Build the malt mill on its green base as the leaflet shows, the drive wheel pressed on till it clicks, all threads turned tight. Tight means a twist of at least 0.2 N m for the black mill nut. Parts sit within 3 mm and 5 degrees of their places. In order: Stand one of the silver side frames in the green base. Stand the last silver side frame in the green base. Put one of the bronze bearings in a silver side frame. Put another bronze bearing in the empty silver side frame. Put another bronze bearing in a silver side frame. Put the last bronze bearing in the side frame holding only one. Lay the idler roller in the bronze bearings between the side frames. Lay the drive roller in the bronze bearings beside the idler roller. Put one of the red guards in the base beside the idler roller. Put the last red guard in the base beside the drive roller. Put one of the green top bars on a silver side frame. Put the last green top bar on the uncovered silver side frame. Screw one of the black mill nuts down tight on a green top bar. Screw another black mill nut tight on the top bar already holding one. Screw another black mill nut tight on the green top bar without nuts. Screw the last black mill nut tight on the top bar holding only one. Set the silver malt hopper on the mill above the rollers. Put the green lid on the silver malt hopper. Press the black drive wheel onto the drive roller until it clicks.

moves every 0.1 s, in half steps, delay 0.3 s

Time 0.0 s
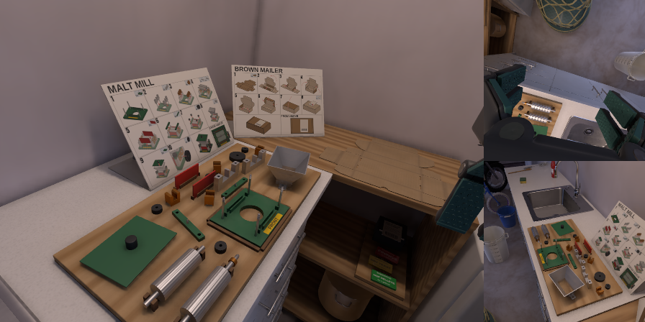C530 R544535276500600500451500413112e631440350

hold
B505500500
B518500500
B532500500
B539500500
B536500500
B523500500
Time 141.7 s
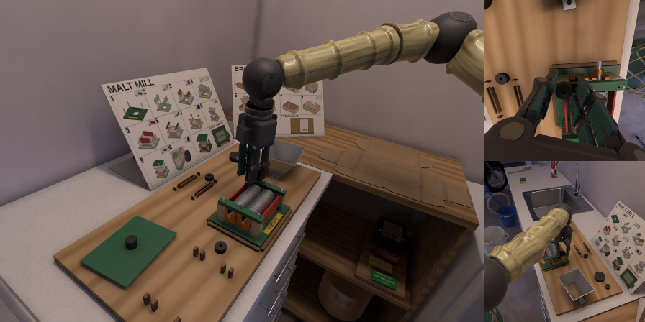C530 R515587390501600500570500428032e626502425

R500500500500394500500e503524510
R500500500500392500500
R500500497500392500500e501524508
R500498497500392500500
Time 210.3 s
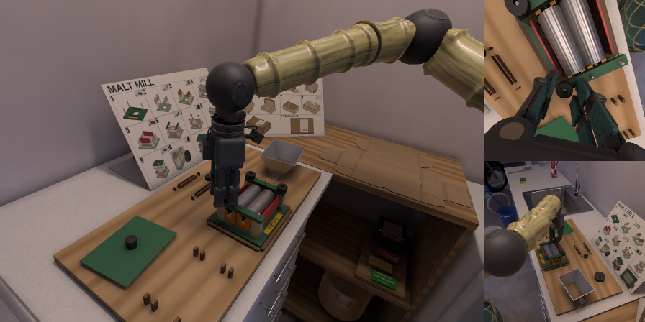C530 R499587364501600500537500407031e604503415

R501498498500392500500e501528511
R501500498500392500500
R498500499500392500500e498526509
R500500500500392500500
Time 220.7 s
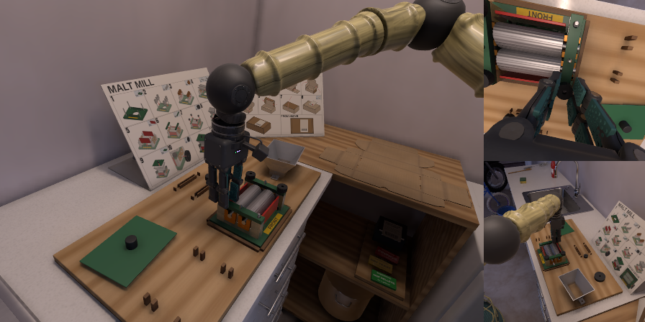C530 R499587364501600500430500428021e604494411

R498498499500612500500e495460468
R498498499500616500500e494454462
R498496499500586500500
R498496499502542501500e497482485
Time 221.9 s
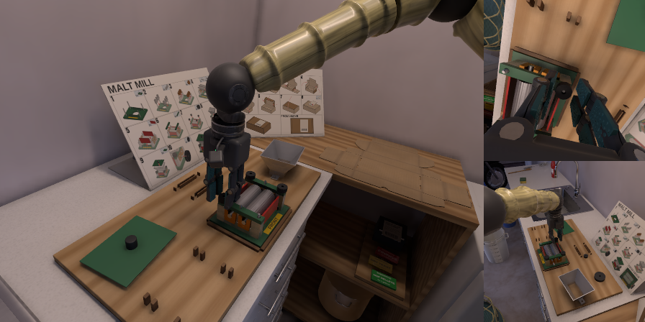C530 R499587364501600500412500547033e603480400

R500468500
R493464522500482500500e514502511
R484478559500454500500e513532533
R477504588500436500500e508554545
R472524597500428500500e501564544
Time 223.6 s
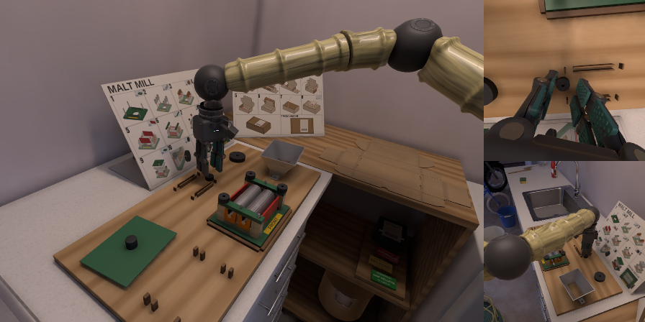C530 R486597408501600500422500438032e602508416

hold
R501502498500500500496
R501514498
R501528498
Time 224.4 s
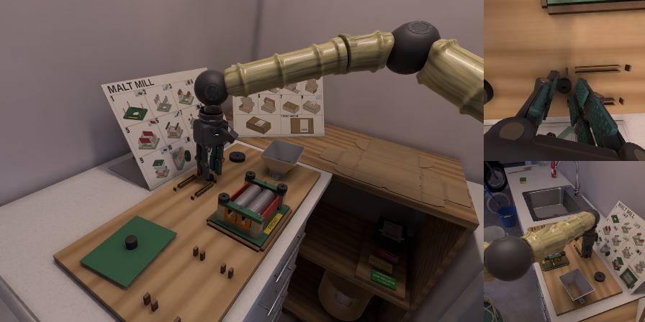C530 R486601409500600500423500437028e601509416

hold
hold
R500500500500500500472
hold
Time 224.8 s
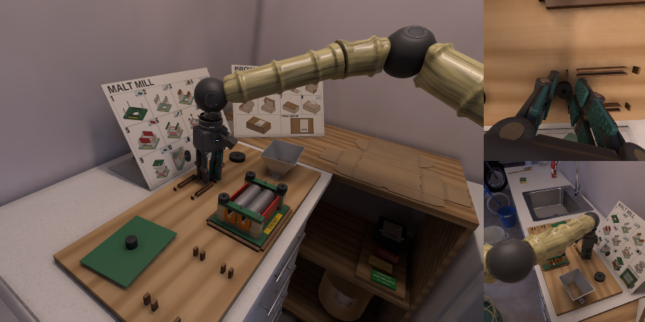C530 R486604409500600500423500437028e601511417

hold
hold
R500486497
R501464496502498501500
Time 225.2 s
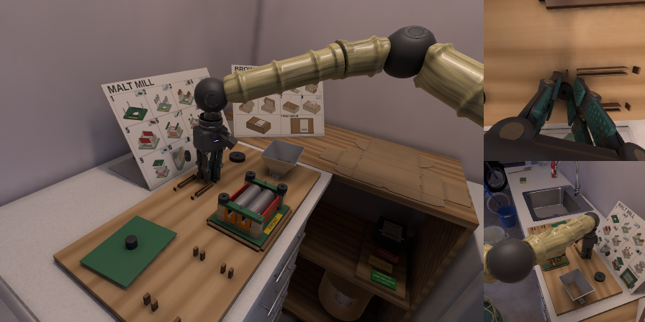C530 R486604409500600499423500437020e601511417

R506442489502478501500
R514428475500448500500e522478504
R518434464501426498500e525486507
R521454460501414498500e524492508
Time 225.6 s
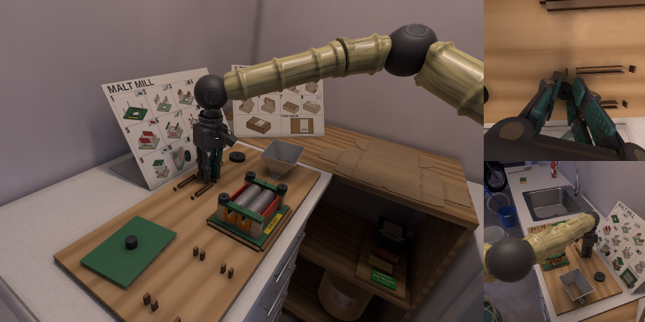C530 R486601409500600500423500436019e602509416

R523476457498408499500e520500510
R523484457498406499500e519504512
R523488457500406500500e514508511
R523490457500406500500e514508511
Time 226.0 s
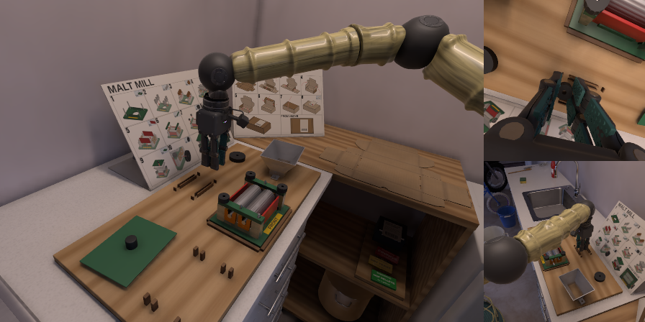C530 R490588402500600501463501407019e607506418

R523492457498406499500e513510510
R523492457498406499500e513510510
R523492457500408500500e511510509
R523490457500408500500e509508507
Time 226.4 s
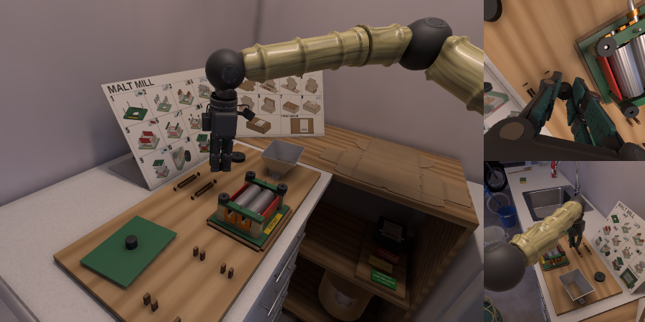C530 R494585394500600501523501403019e611507420

R523490457501406498500e508508506
R523490457500406500500e507512508
R523490457498406499500e507512508
R523490457498406499500e506506505
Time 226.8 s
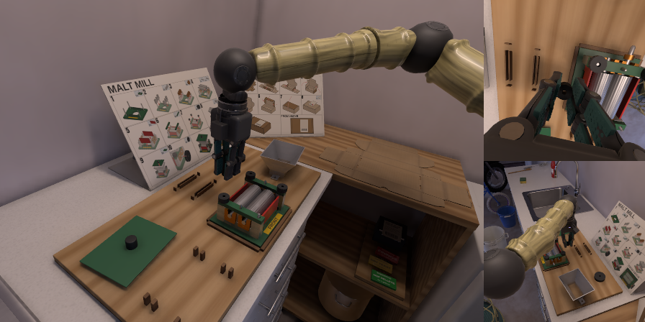C530 R500583384500600500585500447019e613508422

R523492457500406500500e502510504
R522492456500406500500e503512505
R523490457498406499500e502510504
R523490457498406499500e500508503
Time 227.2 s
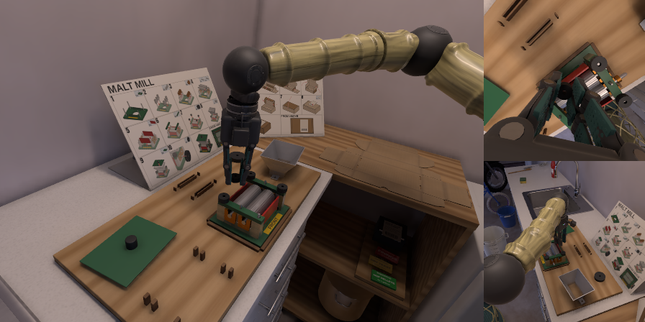C530 R505581376500600500599500514019e615510424

R523490457500406500500e500508503
R523492457500406500500e496512502
R523494457501406498500e496512502
R522500459500408497500e496510502
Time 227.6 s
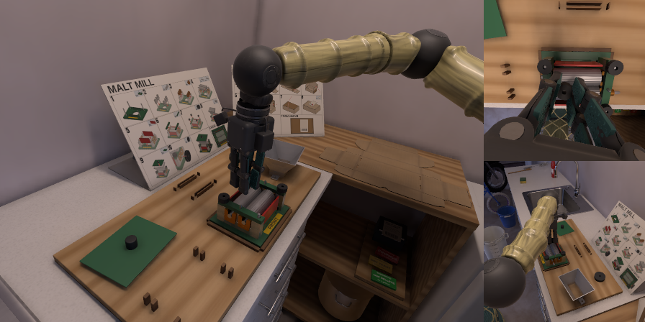C530 R510579366500600500567500574019e616512425

R521506463498418499500e496512502
R516514470498432499500e495518503
R512520479500452500500e495518503
R505524487500472500500
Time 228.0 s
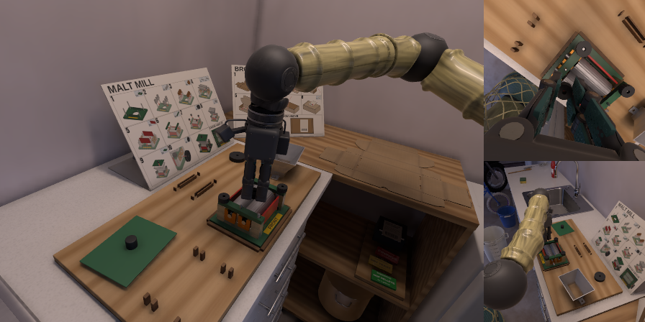C530 R515578358500600501504499600019e615514425

R502520494500488500500
R502512497500496500500
hold
R500500500
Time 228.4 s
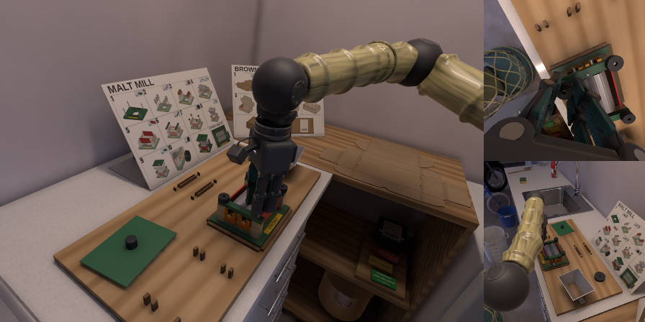C530 R518582353500600500467500594019e614518425

hold
hold
hold
R498504499
R497510498
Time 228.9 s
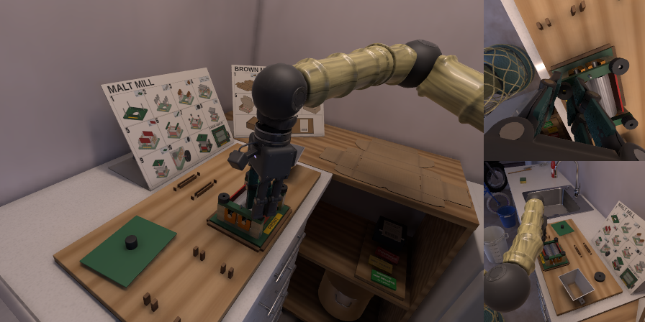C530 R518584353500600500465500594019e614518426

R497514498
R498512499500506500500
R500506500500542500500e500500500
R500500500500580500500
R500500500500600500500e501484496
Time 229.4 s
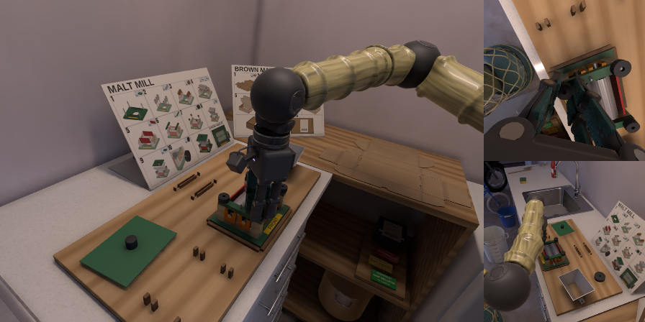C530 R518585352500600500465500594019e613519425

R500500497500606500500
R500500497500606500500e502478494
R500500497502608501500e502480494
R500500497502608501500
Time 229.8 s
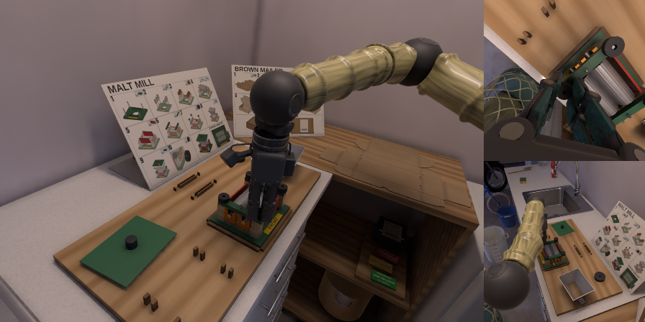C530 R518586353501600500513500599019e613517425

R500500497500608500500e501478493
R500500497500608500500e499482494
R500500497500606500500
R500500497500606500500e500474490
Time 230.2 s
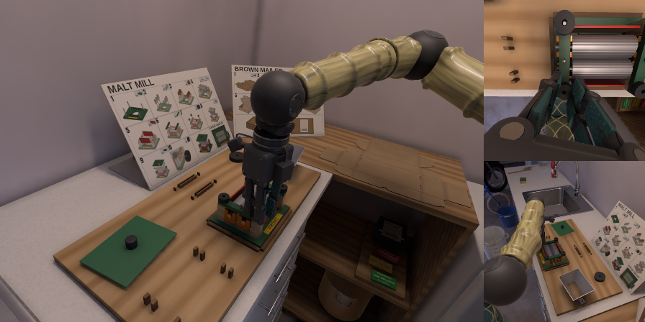C530 R518586353500600500580500560019e614512424

R500500497500606500500e500478490
R498500499500608500500e499476489
R497500498500608500500e497474488
R497500498500608500500
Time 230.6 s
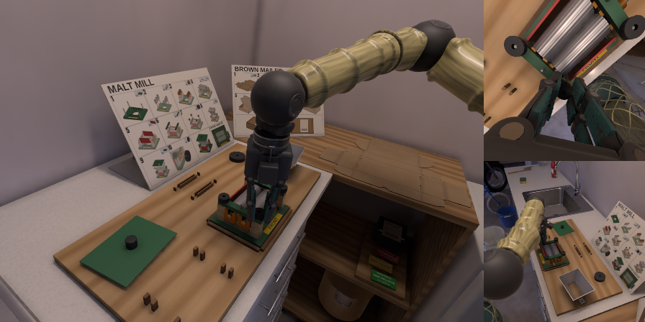C530 R518586353500600500599500485019e614507422

R497500498500608500500e498470486
R497500498500608500500e498472486
R497500498500606500500e498470483
R497500498500606500500e499466482
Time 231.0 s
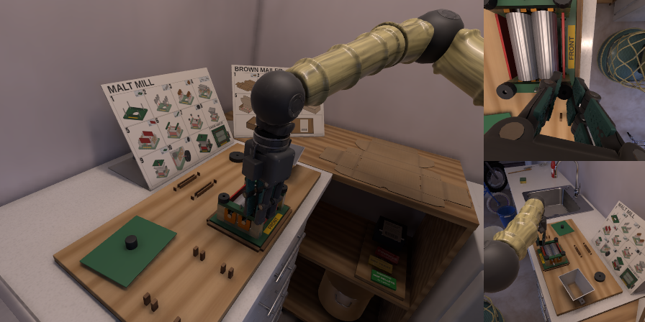C530 R518586353500600500558500419019e614501419

R497500498500608500500e498466480
R497500498500608500500e496466479
R497500498500606500500e497464478
R497500498501606498500e497462475
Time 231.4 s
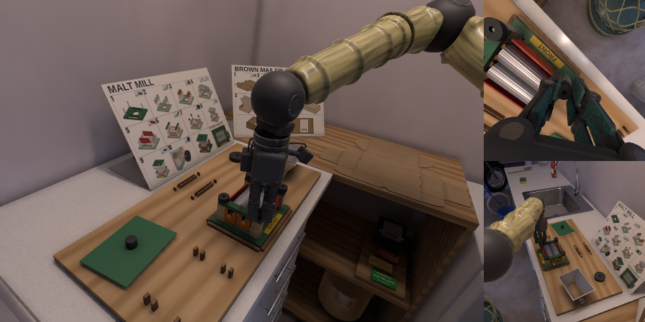C530 R518586353500600500483500401019e615494416

R497500498501608498500e495460473
R498500499500608500500e495458471
R498500499500610500500e496456466
R498500499501610498500e494454462
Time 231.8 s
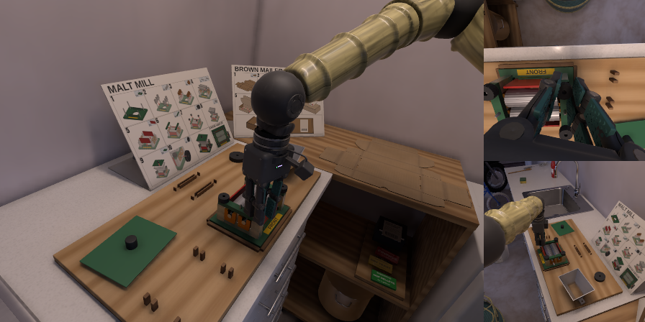C530 R518586353500600500424500435019e614487412

R498500499500612500500e492452458
R497500498501612498500e491448453
R498500499501578498500
R498500499500534500500
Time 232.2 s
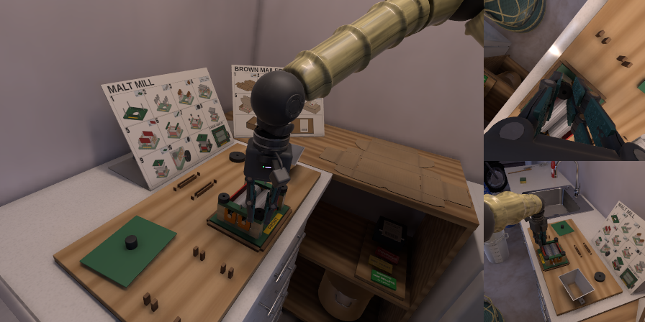C530 R518586353500600500402500520019e614477405

R498500499500508500500
hold
R498500499500498500512
R498500499500466500500e502520520
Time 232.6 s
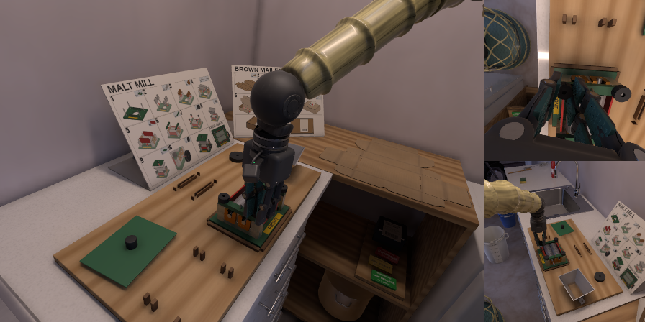C530 R518587353501600500428500570019e613470398

R498500499500422500500e505540539
R500500500500394500500e505550545
R502500501500388500500e505550542
R501500498500390500500e503550538
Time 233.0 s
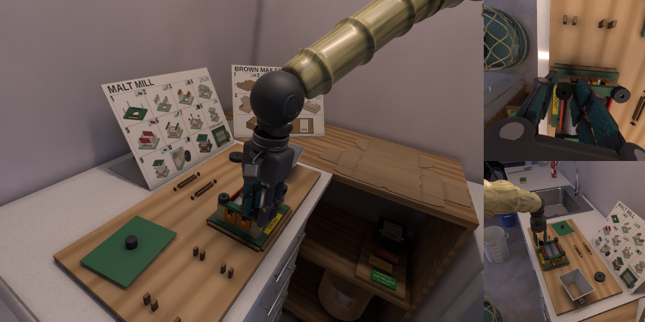C530 R518586352500600500423500563031e613471399

R500500497500392500500
R500500500500392500500e502544530
R500500500500392500500
R500502500498392499500e500542526
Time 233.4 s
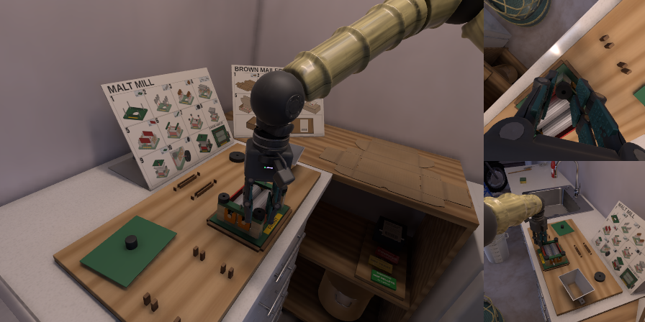C530 R518586352500600500401500489031e614481408

R500500497500392500500e500540523
R500500500500394500500e500538520
R500500500500394500500e498536519
R500500500500392500500
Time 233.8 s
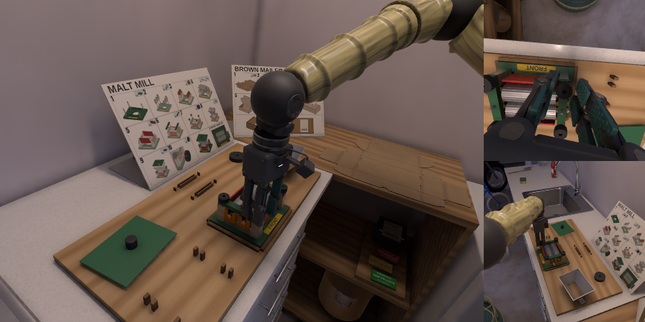C530 R518586353500600500439500421031e614490414

R501502498500392500500e499532514
R501500498500394500500e499536514
R500500500500394500500
R500500500500392500500e499528512
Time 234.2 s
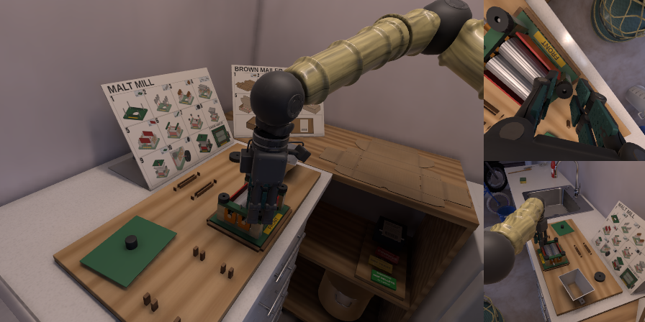C530 R518586353500600500514500401031e614497418

R500500497500392500500e496532512
R500500497500392500500
R500500500500394500500e498526509
R500500500500394500500
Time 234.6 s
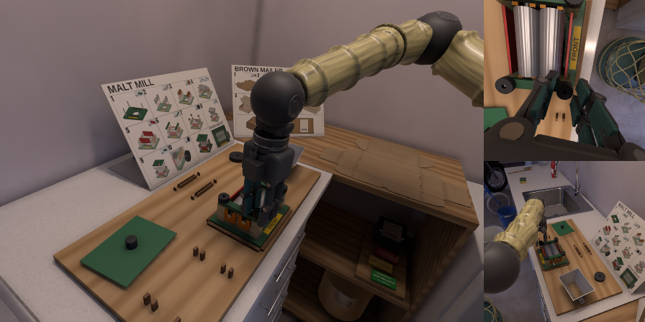C530 R518586353500600500580500440031e614504421

R500502500500394500500e498528509
R498500499500392500500
R501500498500392500500e497526508
R498498499500392500500
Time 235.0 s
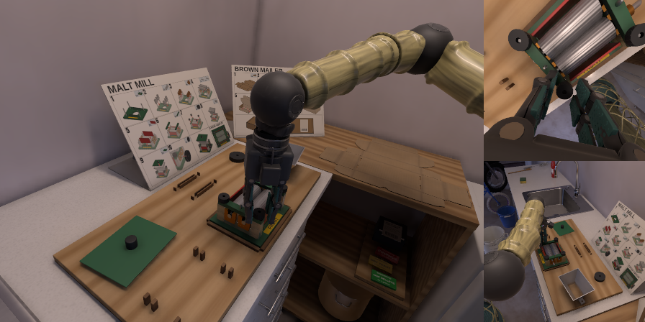C530 R518587353500600500599500515031e614509423

R500502500500394500500e498524506
R500500500500396500500
R501500498498398499500e498524506
R501498498500398500500
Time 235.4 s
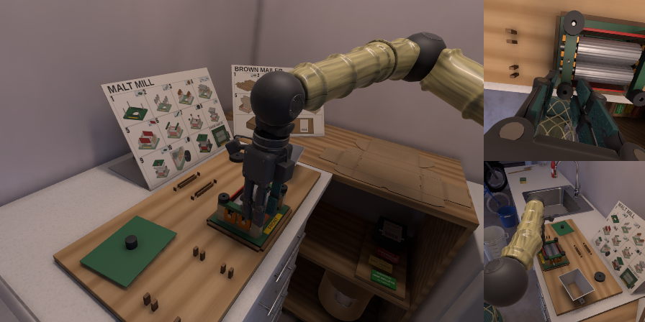C530 R518587352500600500558500582031e613514424

R500502500500414500500e499518504
R500500500500452500500
hold
hold
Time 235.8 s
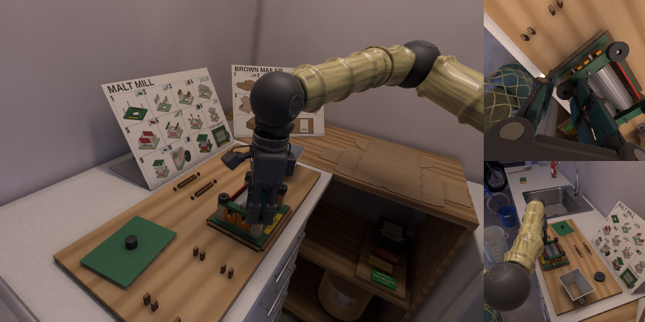C530 R518587352500600500485500599031e613519425

hold
R498500499500542500468e497496498
R498500499500584500500
R501500498500602500500e499482494
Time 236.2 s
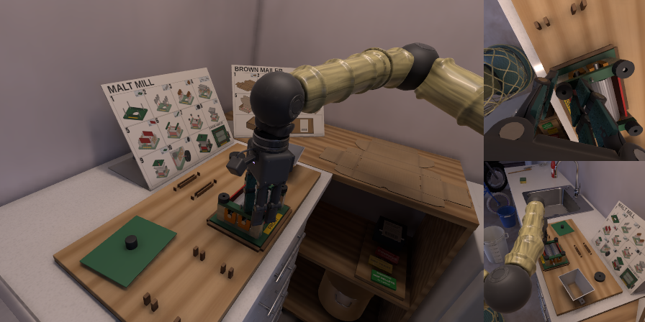C530 R518587353500600500465500594031e613520426

R501498498500602500500
R501498498500604500500e501480493
R500498497503606500500e499482494
R500498497501606498500
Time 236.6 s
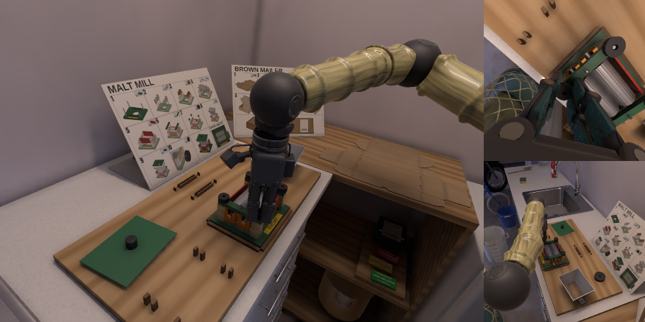C530 R518587353500600500513500599020e613518425

R500498497500606500500e501476493
R500498497500608500500
R500498497500608500500e500474490
R500498497501608498500e499478492
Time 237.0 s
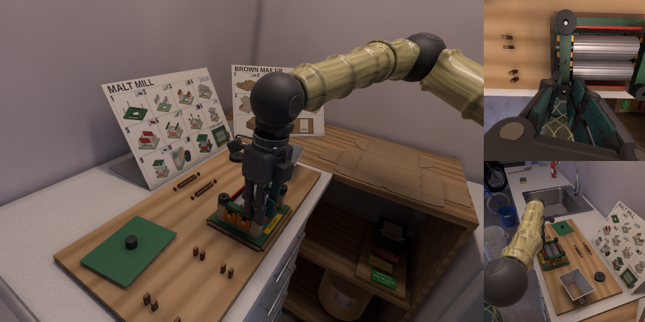C530 R518587353500600500579500561019e614513424

R500498497501608498500
R498498496500606500500e499472489
R498498496500606500500e499476489
R497498498500608500500e499476489
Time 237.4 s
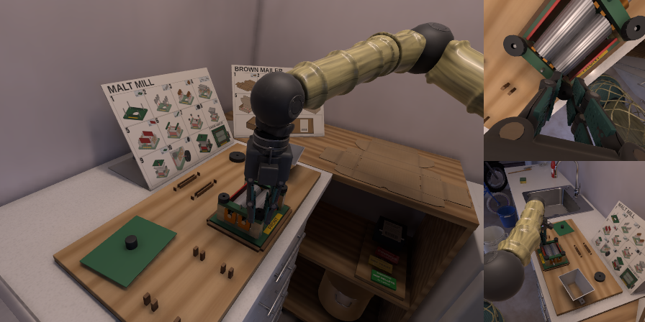C530 R518587353500600500599500486019e614508422

R497498498500608500500
R497498498500606500500e500468484
R497498498500608500500e498470483
R497498498502608501500e498468483
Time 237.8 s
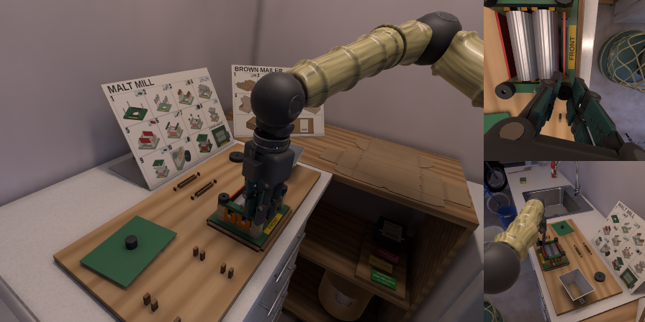C530 R518587353500600500560500420019e614502420

R497498498502608501500
R497498498500606500500e498464480
R497498498500606500500e498468480
R497498498500606500500e497464478
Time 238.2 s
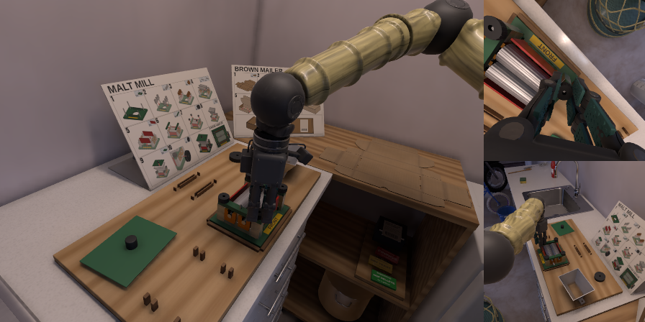C530 R518587353501600500494500400019e614496417

R498498499501608498500e497460472
R497498498501608498500e495458471
R498498499501608498500e495456468
R498498499501612498500e494452462
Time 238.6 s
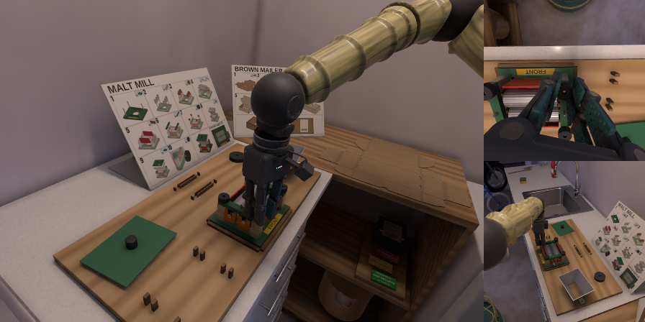C530 R518587353500600500419500442019e614488413

R498498499501612498500e494452459
R498498499501612498500e493450457
R498498499501584498500
R498498499501538498500
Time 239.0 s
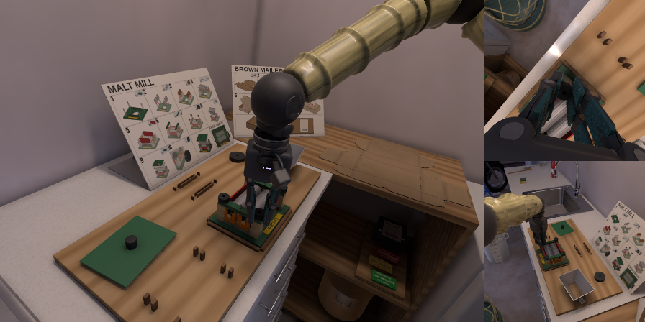C530 R518587353500600500402500519019e614479406

hold
R498498499500500500500
hold
R498498499500498500512
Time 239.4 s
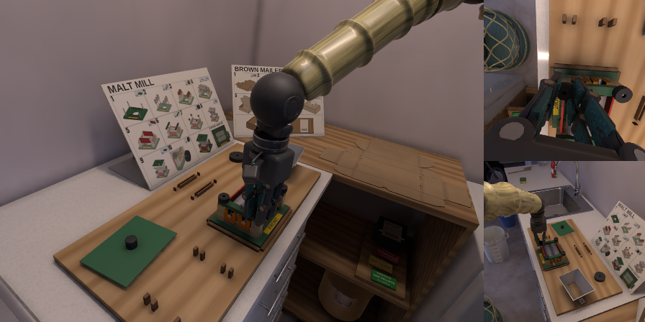C530 R518587353501600500428500569019e613471399

R498498499500470500500e502518517
R500498497500426500500e504538534
R500500500500396500500e505548542
R502502501500388500500e504550541
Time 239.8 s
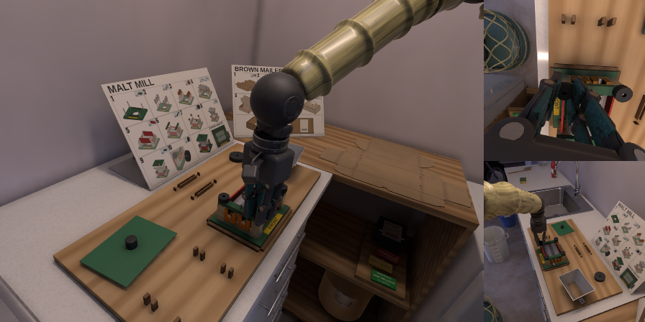C530 R518587353500600500429500570024e613471399

R500500500500390500500e504548536
R500500497500392500500e503546532
R500500500500392500500
R500500500500392500500e500540526
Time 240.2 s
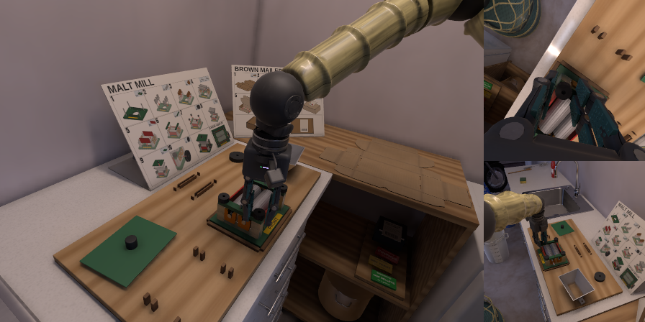C530 R518587353500600500401500511031e614480407

R500500500500392500500
R500502500500394500500e500540523
R501500498500394500500
R501500498500394500500e499536517
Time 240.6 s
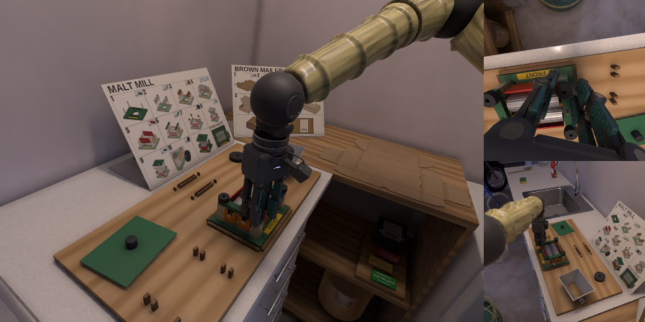C530 R518587352500600500423500436031e614489413

R500500497500392500500e498536516
R498500499500392500500e498536516
R500500500500392500500
R500500500500394500500e499530512
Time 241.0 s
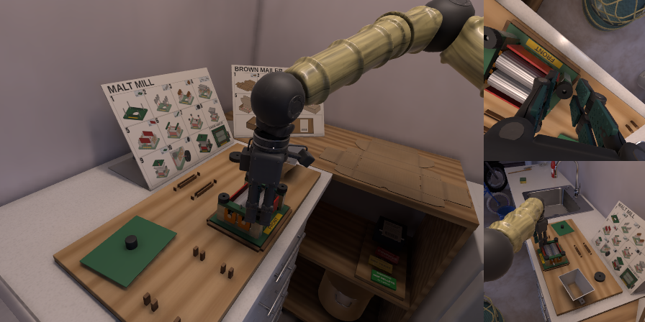C530 R518587353500600500482500402031e614496417

R500500500500394500500
R500500500500392500500e497530510
R501500498500392500500
R501500498500392500500e497530510
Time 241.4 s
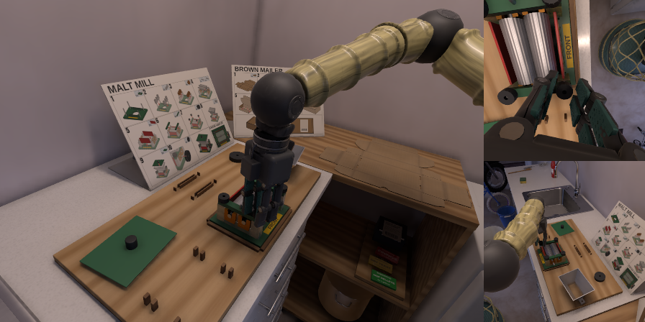C530 R518587352500600500565500424031e614503420

R498500499500394500500
R498502499500394500500e497526508
R500500500500394500500
R501500498500392500500e499524507
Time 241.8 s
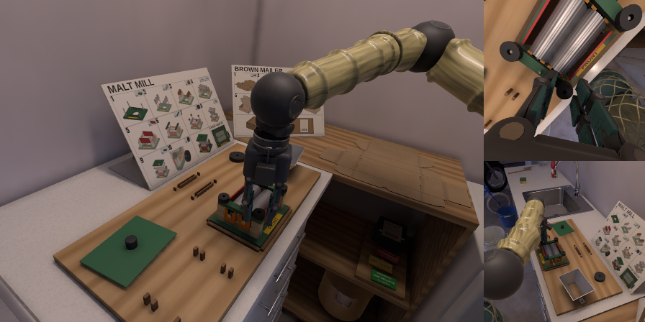C530 R518587352500600500600500494031e614509423

R500498500500392500500e495528506
R500502500500394500500
R500500500500396500500e499518504
R501500498500398500500
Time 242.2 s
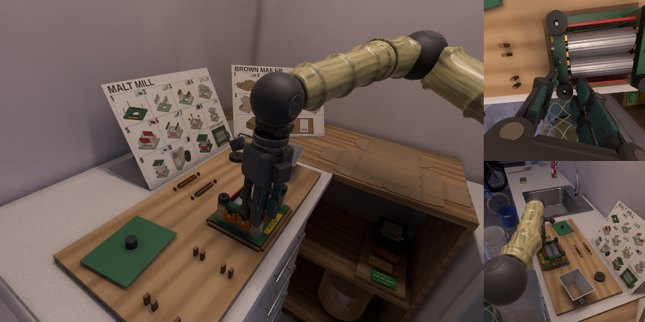C530 R518587352500600500574500567031e614514424

R500498497500398500500e495522503
R500498500500410500500
R500502500500448500500
hold
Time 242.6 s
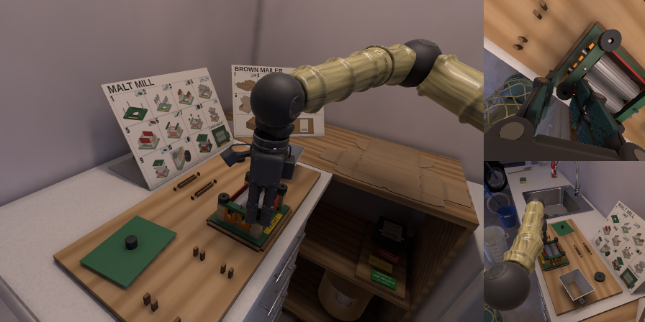C530 R518587352500600500506500600031e613518425

hold
hold
R500498500500542500468e500494497
R500498500500584500500e501486496
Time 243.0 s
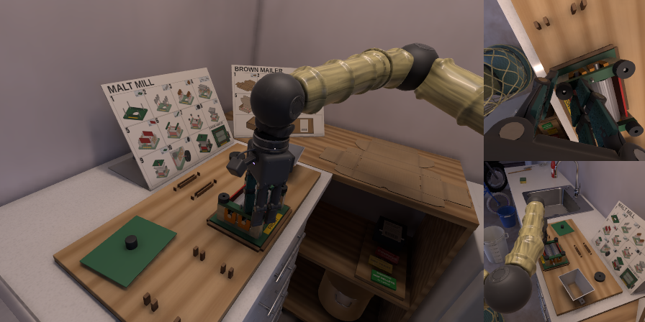C530 R518587353500600500465500594031e613520426

R500500497500602500500e501484496
R498500499500602500500
R498500499500602500500e499480494
R498500499500606500500e501484496
